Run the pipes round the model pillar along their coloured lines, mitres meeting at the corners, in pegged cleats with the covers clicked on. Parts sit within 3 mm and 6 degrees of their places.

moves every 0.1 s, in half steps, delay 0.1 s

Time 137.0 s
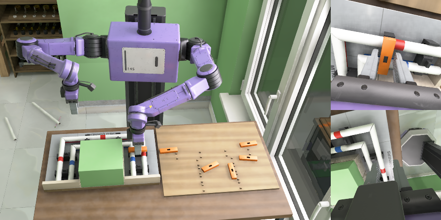C544 R412792548499600500490500599031e354752606 L482826522499600500510500401033e555745556

L504478502
L515458505
L555458514500498500500e556472517
L600470527501496498500e595474528
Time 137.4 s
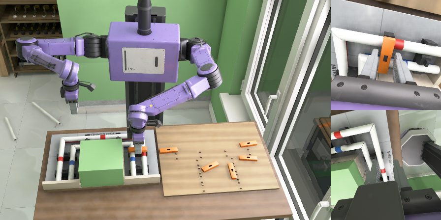C544 R412792548499600500490499599031e354752606 L483822522499600500510500401033e558742557

L636486534501492498500e622480541
L652496539501492498500e634488553
L643518538501492498500e622502555
L621538534e601516549
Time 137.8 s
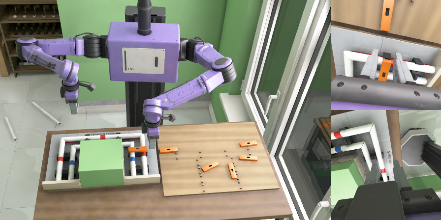C544 R412792548499600500490499599031e354752606 L503820527499600499514500401033e578740564

L582554523e564526529
L547558513e532526512
L519542507e509520500
Le501510498
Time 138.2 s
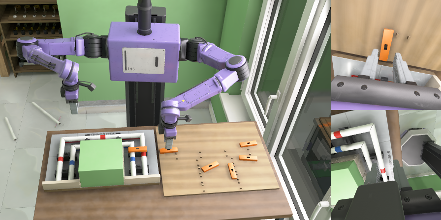C544 R412791548499600500490500599031e354752606 L516827531500600500516500401033e586744568

hold
L500502500
hold
hold
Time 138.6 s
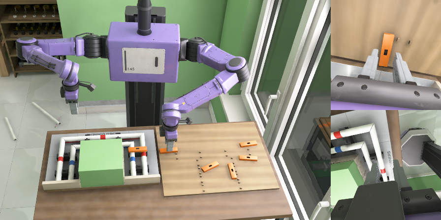C544 R412792548499600500490500599031e354752606 L517829531500600500516500401033e586744568

L500516500500498500500
L500530500
L501542503
L502542501
